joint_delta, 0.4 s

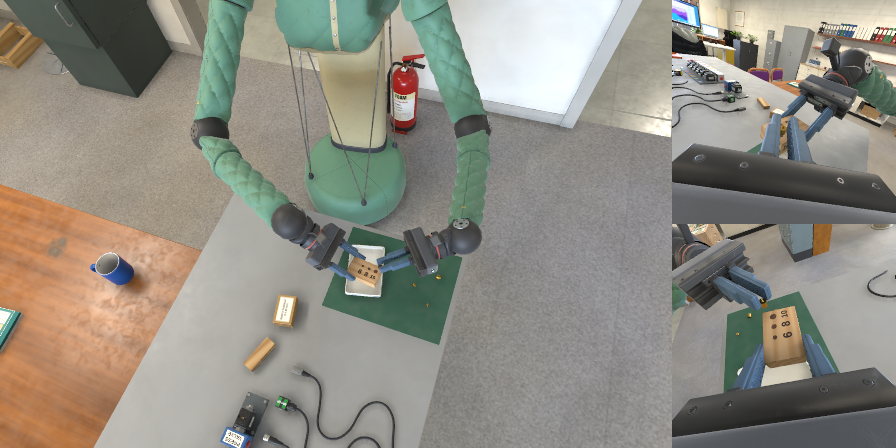R joints 52 9 -55 81 -111 54 -27, 865 255 127, 19 80 -57, 97 -23 0, 50. L joints 21 29 -1 92 -78 62 -63, 861 327 164, 50 -86 -8, -87 -50 0, 11. Torso joints 763. Camera 1277 421 1168, -44 -21 -87, -23 97 -11

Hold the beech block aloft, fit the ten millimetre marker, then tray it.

R500500500501500500501490 L503492492492495495492489
